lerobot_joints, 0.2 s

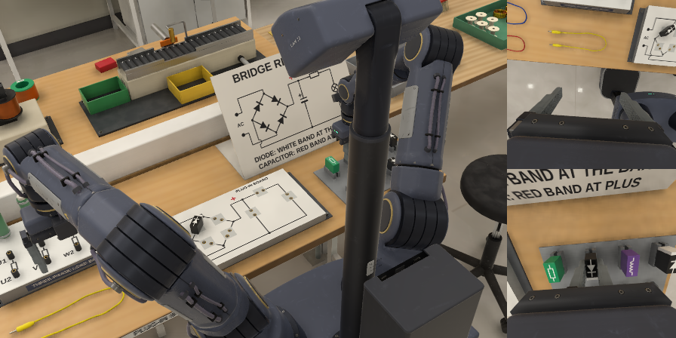R joints 25 33 6 95 -31 49 0, 466 -373 36, 0 0 -100, 0 -100 0, 19. L joints 0 -13 -15 101 -23 86 -15, 287 392 290, 0 0 -100, 0 -100 0, 110. Torso joints 530. Base. Camera -459 377 1015, 68 -33 -65, -49 -87 -8
{"right_j1.pos": 24.7, "right_j2.pos": 33.4, "right_j3.pos": 6.2, "right_j4.pos": 95.0, "right_j5.pos": -30.6, "right_j6.pos": 48.6, "right_j7.pos": 0.2, "right_grip.pos": 18, "left_j1.pos": 0.5, "left_j2.pos": -12.9, "left_j3.pos": -14.9, "left_j4.pos": 101.4, "left_j5.pos": -22.7, "left_j6.pos": 86.0, "left_j7.pos": -14.5, "left_grip.pos": 100, "t1.pos": 530.0, "forward.pos": 0.0, "left.pos": 0.0, "turn_left.pos": 0.0}

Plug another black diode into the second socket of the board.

{"right_j1.pos": 24.7, "right_j2.pos": 33.3, "right_j3.pos": 6.2, "right_j4.pos": 94.9, "right_j5.pos": -30.5, "right_j6.pos": 48.7, "right_j7.pos": 0.2, "right_grip.pos": 0, "left_j1.pos": 0.4, "left_j2.pos": -12.9, "left_j3.pos": -14.9, "left_j4.pos": 101.4, "left_j5.pos": -22.7, "left_j6.pos": 86.0, "left_j7.pos": -14.5, "left_grip.pos": 100, "t1.pos": 530.0, "forward.pos": 0.1, "left.pos": 0.1, "turn_left.pos": 0.0}
